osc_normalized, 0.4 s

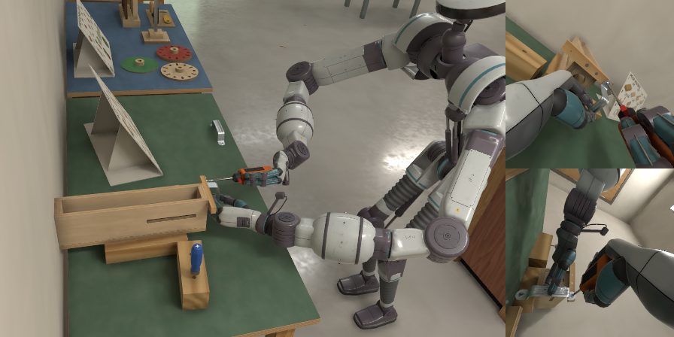R 785 111 971, 100 7 -3, -5 91 41, 36, tips 14 29 152, 30 83 154, 6 88 155. L 871 121 897, 20 -95 -23, -98 -20 0, 2, tips 22 -50 152, 29 -72 154, 6 -73 153. Base. Camera 1193 1219 1888, -29 -75 -60, -96 26 13

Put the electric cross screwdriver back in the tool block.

[0.028, 0.002, -0.013, 0.000, 0.000, 0.000, 0.67, 0.075, 0.001, 0.004, 0.000, 0.000, 0.000, -0.005, -0.016, -0.005, 0.000, 0.000, 0.000, 0.000, 0.000, 0.000, 1.00, 0.000, 0.000, 0.000, 0.000, 0.000, 0.000, 0.000, 0.000, 0.000, -0.002, 0.000, 0.000]
